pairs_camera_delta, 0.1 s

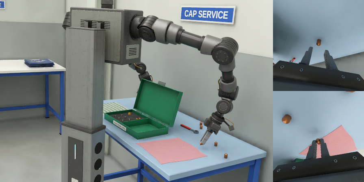R 342 255 1667, -47 85 23, -8 22 -97, 13. L 140 97 2251, 40 91 -7, 53 -17 83, 38. Base. Camera 659, 5 -97 -23

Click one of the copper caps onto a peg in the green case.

R: position x=+2 y=-2 z=+2 rotation rx=-1.1 ry=+9.5 rz=-3.3 grip=-13 | L: position x=+0 y=+0 z=+0 | base forward=+0 left=+0 turn_left=+0.0
